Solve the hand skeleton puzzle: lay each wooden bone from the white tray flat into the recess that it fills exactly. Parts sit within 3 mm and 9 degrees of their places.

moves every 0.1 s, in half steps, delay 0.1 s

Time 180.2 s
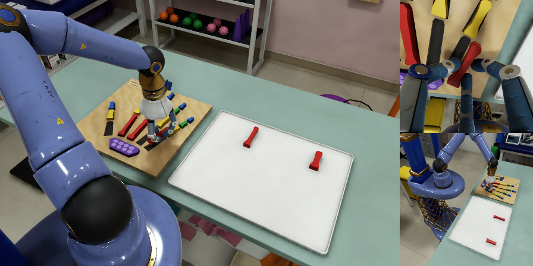C545 R468672424501600500567499425017t500483647i513509646m487508645e414567379

hold
hold
hold
R498506502
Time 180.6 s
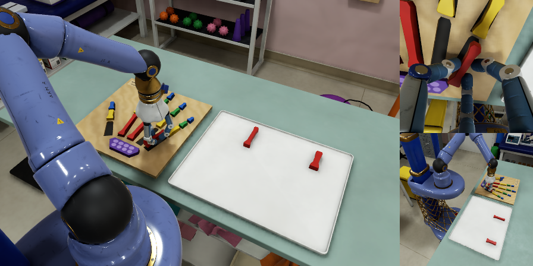C545 R465674424500600500566500425017t500483647i513509646m487509646e413568379

R498516502
R500518502502502500500
R500514500
R500512498500500500500
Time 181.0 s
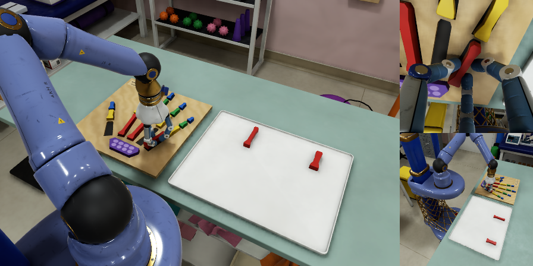C545 R465677425500600500566500425017t500483647i513509646m487509646e413569381

R500510500
hold
hold
hold
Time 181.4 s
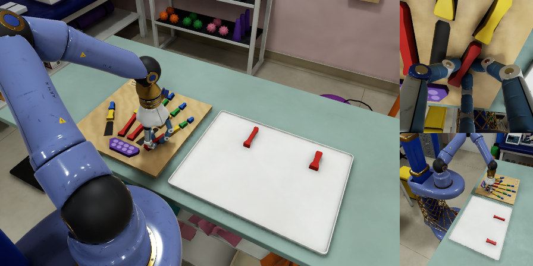C545 R465679424500600500566500425017t500483647i513509646m487509646e413570381

Rt500502500i499499500
Rt500500499i499500500m501500500
Rt500499500i501500500m499501500
Rt500498500i502501500m498501500
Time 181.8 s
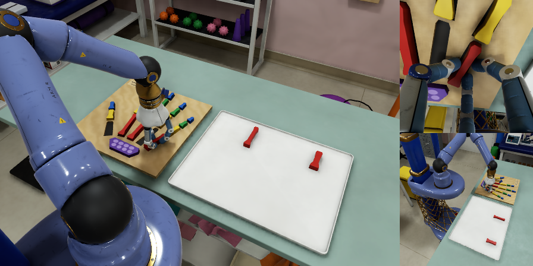C545 R465679424500600500566500425018t500482647i513509646m487509646e413570381

Rt500498500i503501500m497501500
Rt500497500i503501500m497501500
Rt500494500i505502500m495502500
Rt500496500
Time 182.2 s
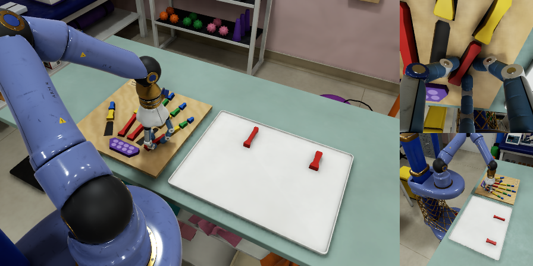C545 R465679424500600500566500425023t500479647i516510646m484511646e413570381

Ri504501501m496501501
hold
R500492500
R500476500e493494488
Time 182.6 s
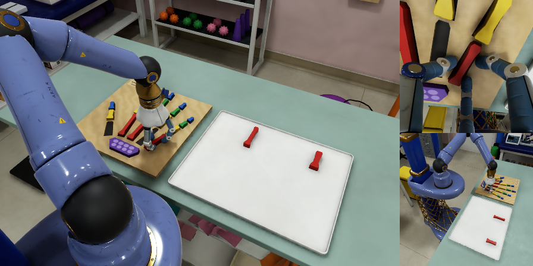C545 R465679424500600500566500425031t500476647i520512647m480512647e413570381

R508466499
R520470501500498500500
R542476503500494500500
R565482508500490500500
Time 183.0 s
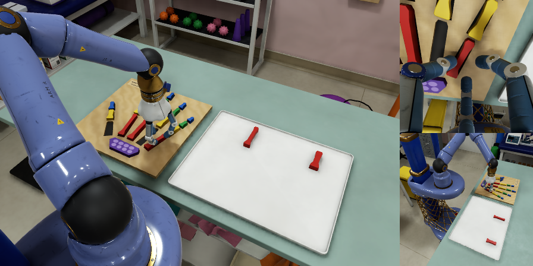C545 R468673425500600500567500426031t500476647i520512647m480512647e414568380

R591490508500488500500
R609496511500486500500
R623498512500484500500e582516555
R625500511500482498500
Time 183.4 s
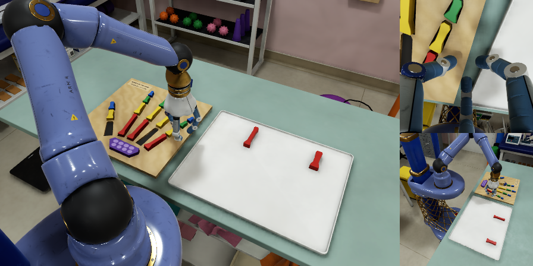C545 R488671426500600500574500432031t500476647i520512647m480512647e426567387

R623500512500482498500
R623500512500484500500
R623502512502484500500e594528532
R621502510502484498500e594532526
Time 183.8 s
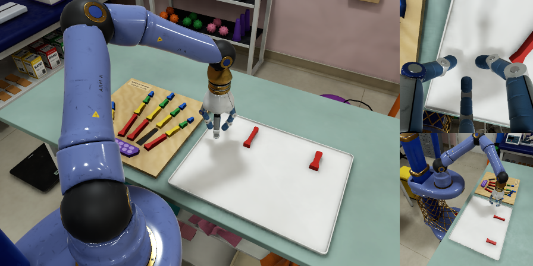C545 R512671429500600499581499441031t500476647i520512647m480512647e446572397

R609504509502486498500e585534518
R591508508502488500500
R563514508502490500500
R540520505502494498500
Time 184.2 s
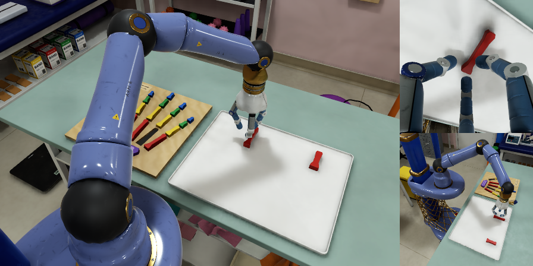C545 R537672430500600499587500451031t500476647i520512647m480512647e465580401

R522520502
hold
hold
hold
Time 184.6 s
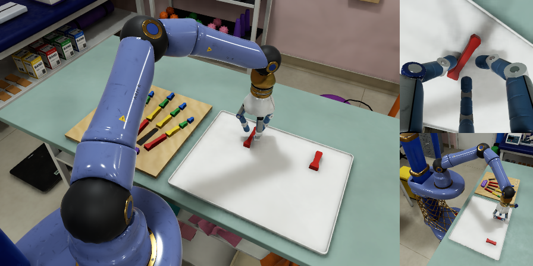C545 R541675431500600499588500452031t500476647i520512647m480512647e471583402

hold
R500508500
R500518498
R500522498
R500518500
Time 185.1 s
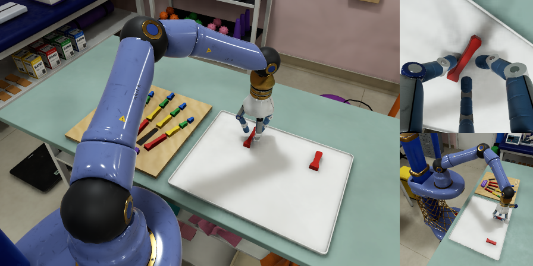C545 R541676431501600500588499452031t500476647i520512647m480512647e471584403

R500512500
R500508500
hold
hold
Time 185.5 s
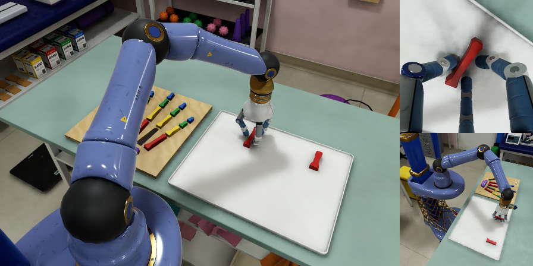C545 R541680431501600500588499452031t500476647i520512647m480512647e471585403

hold
Rt500505500i495497500m505497500
hold
Rt500505500i495497500m505497500
Rt500506500i495497500m505497500
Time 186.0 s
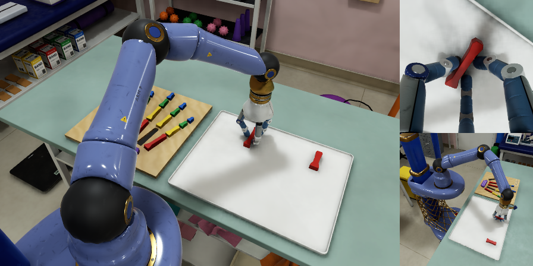C545 R541680431501600500588499452023t500480647i517509647m483510647e471585403

hold
Rt500503499i496498498m503498498
Rt500502498i497497497m503497497
hold
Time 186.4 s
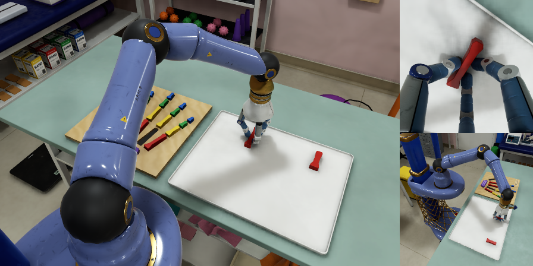C545 R541680431501600500588499452017t500482647i513509647m487509647e471585403

Ri500498499m500498499
Rm499499500
hold
R500490500
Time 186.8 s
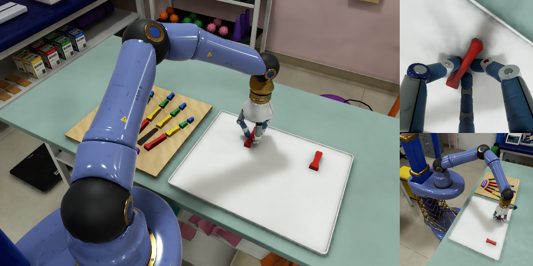C545 R541680431501600500588499452016t500482647i512508646m487508645e471585403

R500474500
R492464501t500503498i501498500m499498500
R478466500
R456472499500502500500
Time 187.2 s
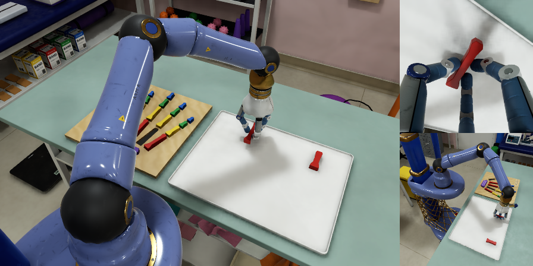C545 R540676431501600500588499452016t500482647i512508646m487508645e470583402

R428480501500504500500e435474494
R402486501500506500500e415472490
R380492500498506500500e402470481
R368494501498508500500e398470473
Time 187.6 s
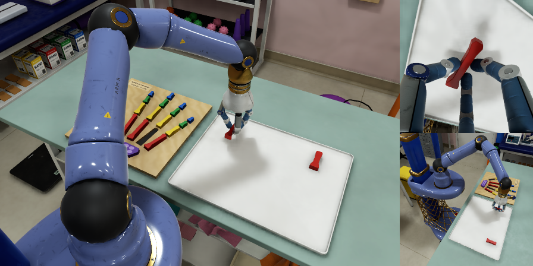C545 R523671431501600501586499449016t500481646i512508646m487508645e457576400

R364496501498508502500e398474467
R364496499498508502500e401478461
R364498499498508502500e407482456
R364498501498508500500e411484452
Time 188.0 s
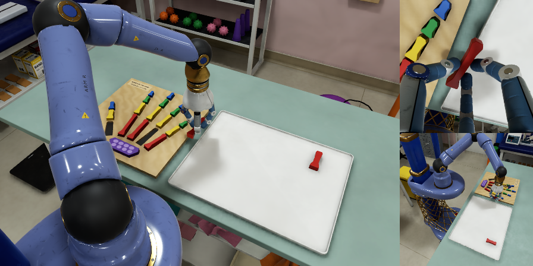C545 R494670431501600500583500445016t500481646i513508646m487508646e436570393

R368498501498508500500e416490450
R380502500500508502500e429496453
R402508499500506502500e445502464
R430514499e462508477
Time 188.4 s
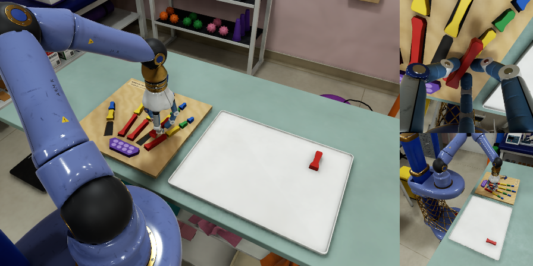C545 R467671432501600501580500440017t500481646i513508646m487508646e418568383

R454520501500502502500
R476518500
R492510499
hold
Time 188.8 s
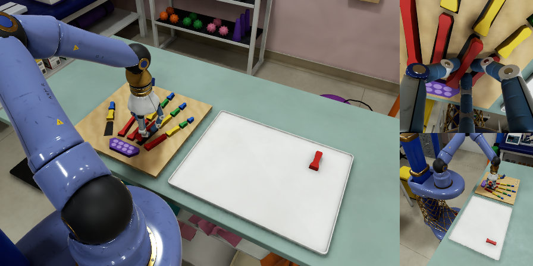C545 R459674432500600501579500439017t500481646i513508646m487508646e412570379

R500500500
hold
R500504500
R500512500
R500516500
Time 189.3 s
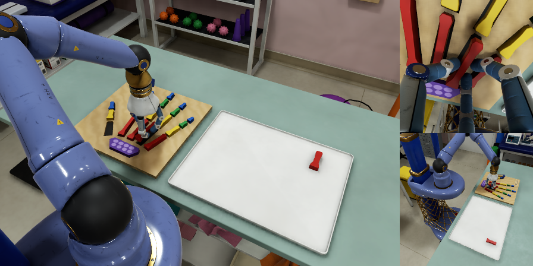C545 R458675432500600501579500439017t500482646i513508646m487508646e412570380

R502516500
R502514498
R500510500
R500506500
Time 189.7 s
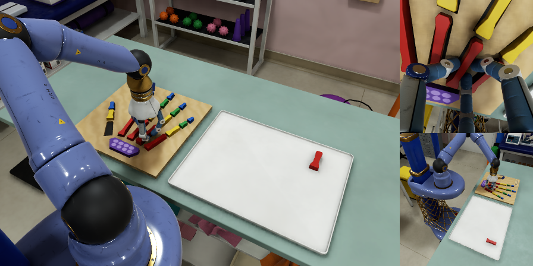C545 R459678431500600500579500439017t500482646i513508646m487508646e412571381

hold
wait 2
Rt500502500i500499500m500499500
Rt500499500i499500500m501500500
Ri501501500m499501500
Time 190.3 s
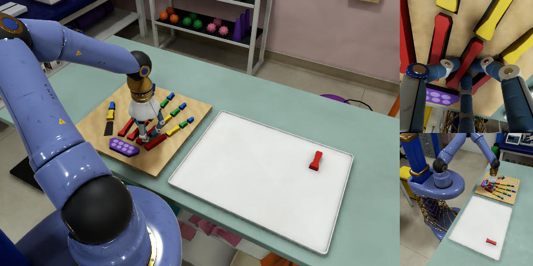C545 R459679431500600501579500439017t500481646i513508646m487508646e412572381

Rt500498500i502501500m498501500
Rt500498500i503501500m497501500
Rt500497500i503501500m497501500
Rt500495500i507503500m494503500
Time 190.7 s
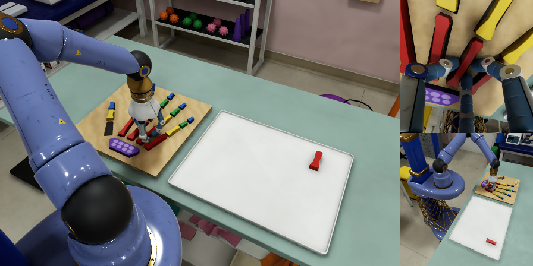C545 R459679431500600501579500439020t500480646i514509646m486509646e412572381

Rm494503501
Rt500497500i505503501
Rt500499500
R500490500
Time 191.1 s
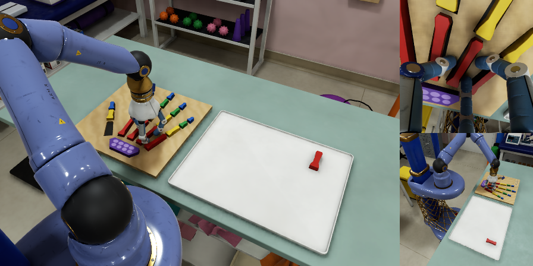C545 R459679431500600501579500439032t500475646i520512646m480511646e412572381

R500476500i501500500m498501500
R508466497500498500500i501500500m499501500
R522464495498492500500
R543468489498482500500
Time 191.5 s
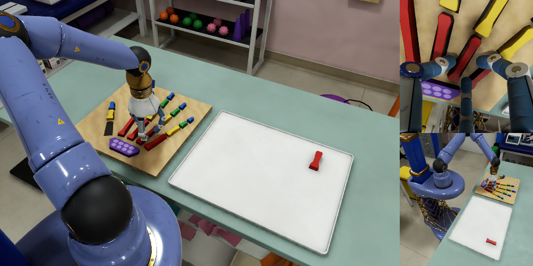C545 R459675431500600501579500439034t500474646i521512646m479512646e412569380

R571474483500472500500e539478511
R597484477500462500500
R616492472500452500500
R628498469500448498500
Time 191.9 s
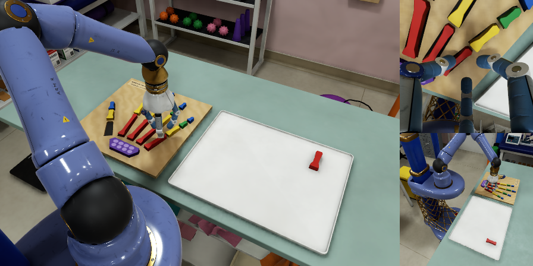C545 R473669428500600500590500456034t500474646i521512646m479513646e421564382

R632500467500446498500e592490530
R632500467500446498500e596496530
R634500467500446500500e602500525
R630500469500446500500
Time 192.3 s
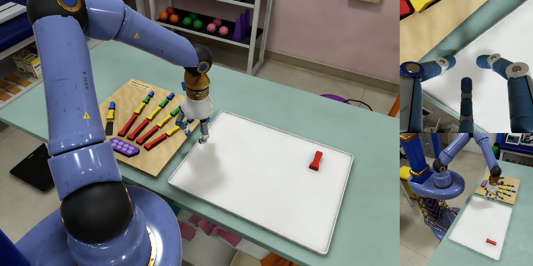C545 R501669421500600500600500494034t500474646i521512647m479513646e441561388

R632500467500444498500
R630500469500446498500
R634500469502446498500e604520503
R632500469502446500500e602526499
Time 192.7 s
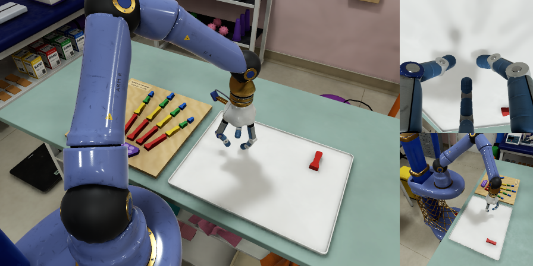C545 R529669414500600499594500533034t500474646i521512647m479513646e464563391

R632500467500446500500
R632500467500446498500
R628502469502448498500
R614506472502452498500
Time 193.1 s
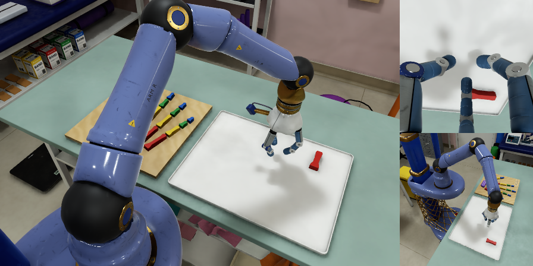C545 R557669407500600499574501567034t500474646i521512647m479513646e487570389

R595512477502460498500
R569520483502472498500
R543528491502482498500e536536496
R522524497502490498500
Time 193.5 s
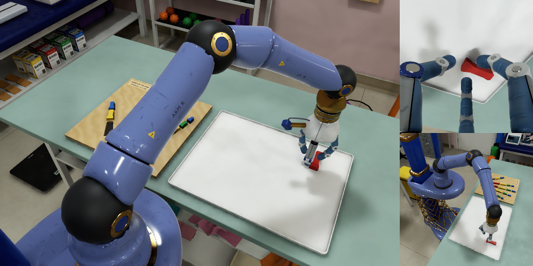C545 R576671402500600499553501585034t500474646i521512647m479513646e505578384

R508512499
hold
hold
R500500502
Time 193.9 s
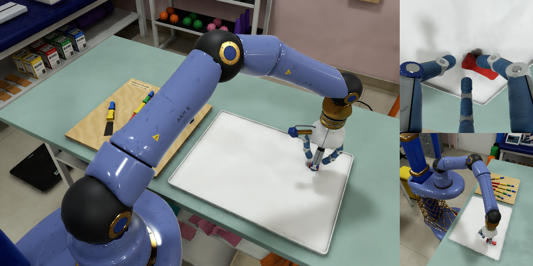C545 R581675401500600500547500588034t500474646i521512647m479513646e507581384

R500506500
R500514500
R500520500
R500518500
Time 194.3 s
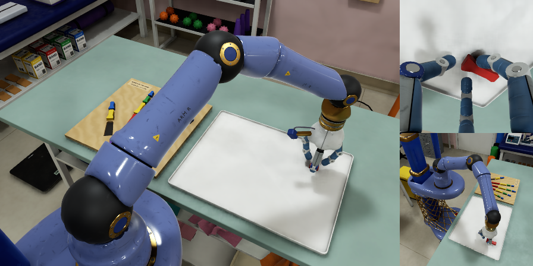C545 R581677401501600500547500588034t500474646i521512647m479513646e507582384

R500514500
R500510500
R500506500
hold
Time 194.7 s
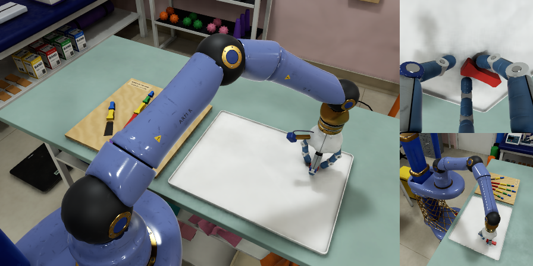C545 R581680401501600500547500588034t500474646i521512647m479513646e508584385

hold
R500500500t500502500i498499500m502499500
Rt500504500i496498500m504497500
Rt500504500
Rt500504500i496498500m504497500
Rt500504500i496497500m504498500
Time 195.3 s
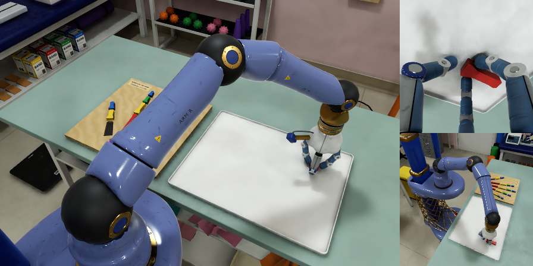C545 R581680401501600500547500588028t500478646i519511647m481511646e508584385

Rt500504500i496497500m504498500
Rt500504500i499500500m500501500
Rt500504501i500501500m500501500
Rt500504500
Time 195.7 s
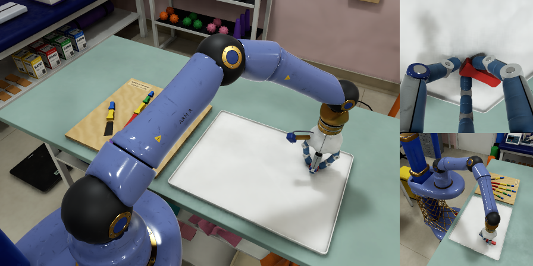C545 R581680401501600500547500588021t500482646i517509647m483509647e508584385

Rt500505500
Rt500506500
Rt500505500
Rt500501499i496497498m504497498
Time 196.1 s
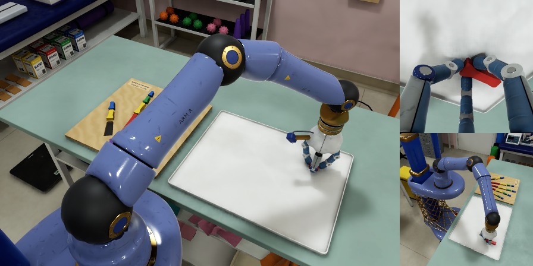C545 R581680401501600500547500588019t500488647i517510647m483510647e508584385

Rt500500498i494496497m505496497
Rt500502498i493496497m507496497
Ri494498498m506498498
hold
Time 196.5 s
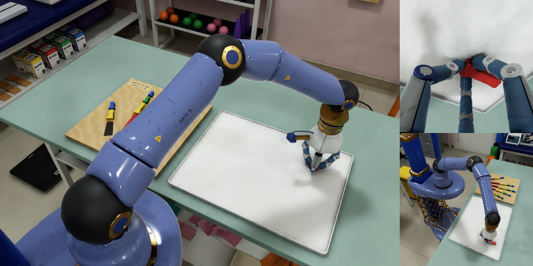C545 R581680401501600500547500588017t500488646i516509647m483509646e508584385

hold
R500482500
R498464500
R486458503500498500500
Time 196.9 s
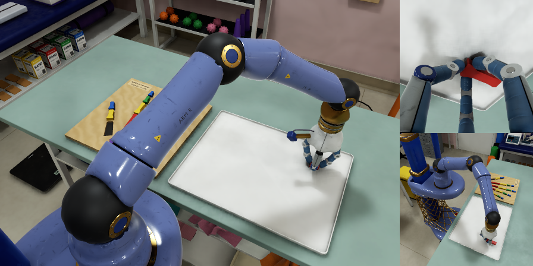C545 R581678401501600500547500588017t500489646i516509647m484509647e508583384

R470460506500496500500
R445466512498494500500
R421474515498492502500
R397484521500490502500e423448511
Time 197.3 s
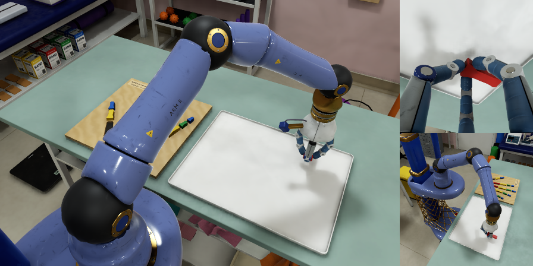C545 R572670403501600500545500590017t500489646i516509647m484510647e502575385

R381492524500488502500
R376496527498486500500
R376498527498486500500
R372498527498486502500
